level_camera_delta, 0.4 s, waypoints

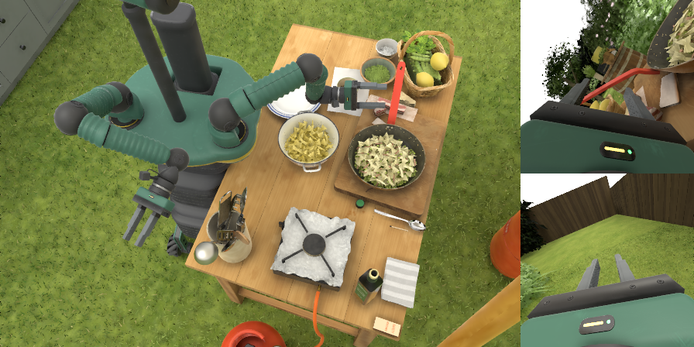R -474 1197 444, -47 21 -86, -86 11 50, 35. L 337 1421 1069, 98 -9 -17, 4 96 -27, 77. Base. Camera 1572, -8 88 47, 100 9 0

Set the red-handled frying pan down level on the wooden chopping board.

R500500500500500500500 L450440494500500500500 B500500500
